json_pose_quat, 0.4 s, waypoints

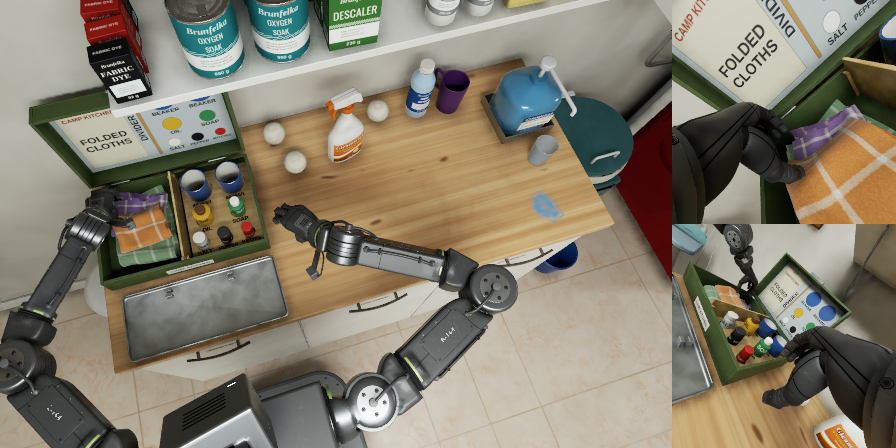R 482 -162 1070, 29 20 -94, 78 53 35, 53, tips 13 7 105, 18 72 105, 3 72 105, -10 73 102, -23 72 93. L 705 240 983, 17 -1 -99, -99 1 -17, 50, tips 13 -8 105, 18 -71 105, 4 -71 105, -10 -71 102, -24 -73 92. Base. Camera 86 -142 2077, 35 -12 -93, -30 -95 1
{"right": {"position": [0.482, -0.162, 1.070], "rotation": [0.084, 0.461, 0.869, 0.157], "gripper": 0.053, "thumb": [0.013, 0.007, 0.105], "index": [0.018, 0.072, 0.105], "middle": [0.003, 0.072, 0.105], "ring": [-0.010, 0.073, 0.102], "little": [-0.023, 0.072, 0.093]}, "left": {"position": [0.705, 0.240, 0.983], "rotation": [0.058, -0.700, 0.709, -0.061], "gripper": 0.050, "thumb": [0.013, -0.008, 0.105], "index": [0.018, -0.071, 0.105], "middle": [0.004, -0.071, 0.105], "ring": [-0.010, -0.071, 0.102], "little": [-0.024, -0.073, 0.092]}, "base": [0.000, 0.000, 0.000]}

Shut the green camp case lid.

{"right": {"position": [0.483, -0.162, 1.078], "thumb": [0.012, 0.007, 0.105], "middle": [0.003, 0.071, 0.105], "little": [-0.023, 0.075, 0.091]}, "left": {"position": [0.725, 0.207, 1.084], "rotation": [0.015, -0.703, 0.711, -0.013], "gripper": 0.051, "little": [-0.023, -0.072, 0.092]}}
